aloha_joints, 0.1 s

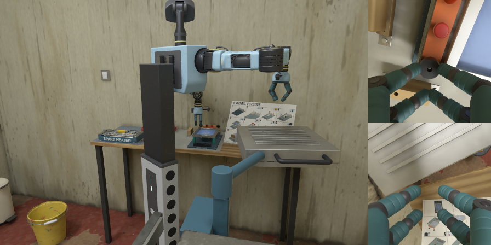R joints 88 88 -83 118 -87 95 99, 387 -385 1216, 0 0 -100, -35 94 0, 21, tips 19 -18 131, 19 18 131, -19 18 131, -19 -18 131. L joints 76 55 -118 100 -107 53 -76, 408 275 945, 0 0 -100, -62 -78 0, 18, tips 18 17 130, 19 -17 131, -19 -6 126, -19 4 126. Torso joints 920. Base. Camera -789 -1119 1426, 59 77 -25, 79 -61 -2
[1.334, 0.966, -2.062, 1.741, -1.869, 0.930, -1.331, 0.16, 0.018, 0.017, 0.130, 0.019, -0.017, 0.131, -0.019, -0.006, 0.126, -0.019, 0.004, 0.126, 1.543, 1.543, -1.450, 2.053, -1.527, 1.649, 1.725, 0.18, 0.019, -0.018, 0.131, 0.019, 0.018, 0.131, -0.019, 0.018, 0.131, -0.019, -0.018, 0.131, 0.920, 0.000, 0.000, 0.000]

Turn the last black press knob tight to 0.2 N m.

[1.384, 0.942, -2.116, 1.699, -1.813, 0.904, -1.996, 0.03, 0.018, -0.016, 0.110, 0.019, 0.030, 0.093, -0.019, 0.027, 0.098, -0.019, -0.030, 0.097, 1.541, 1.544, -1.452, 2.054, -1.528, 1.647, 1.725, 0.18, 0.018, -0.018, 0.131, 0.019, 0.018, 0.131, -0.019, 0.018, 0.131, -0.019, -0.017, 0.131, 0.921, 0.000, 0.000, 0.000]
